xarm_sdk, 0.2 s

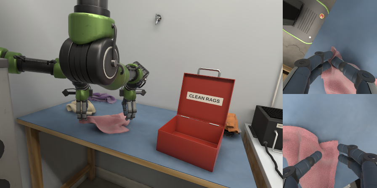R 439 -120 82, 4 4 -100, -63 -78 -6, 30, tips 0 -24 145, 12 23 147, -12 23 147. L 314 42 77, 0 0 -100, 88 47 0, 0, tips 0 11 145, 12 -2 147, -12 -4 147. Base. Camera -257 -481 397, 89 38 -25, 41 -91 7
right.set_servo_cartesian([439.4, -119.7, 81.6, -176.8, -0.1, -38.8])
right.set_gripper_position(204)
right.move_thumb(0.0, -24.3, 145.1)
right.move_index(11.5, 23.1, 146.8)
right.move_middle(-11.5, 23.1, 146.7)
left.set_servo_cartesian([314.3, 42.2, 76.9, -179.8, 0.0, 118.2])
left.set_gripper_position(0)
left.move_thumb(0.0, 11.4, 144.6)
left.move_index(11.5, -2.3, 146.8)
left.move_middle(-11.5, -3.7, 146.8)
base.move(0.0, 0.0, 0.0)

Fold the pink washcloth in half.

right.set_servo_cartesian([431.6, -107.7, 51.0, -178.7, -0.1, -35.8])
right.set_gripper_position(199)
right.move_thumb(0.0, -23.8, 145.8)
right.move_index(11.5, 22.7, 147.1)
right.move_middle(-11.5, 22.7, 147.0)
left.set_servo_cartesian([314.4, 42.2, 76.9, -179.8, 0.0, 118.2])
left.move_thumb(0.0, -13.5, 131.1)
left.move_index(11.5, 18.1, 135.6)
left.move_middle(-11.5, 16.4, 135.6)
base.move(-0.1, 0.1, 0.0)
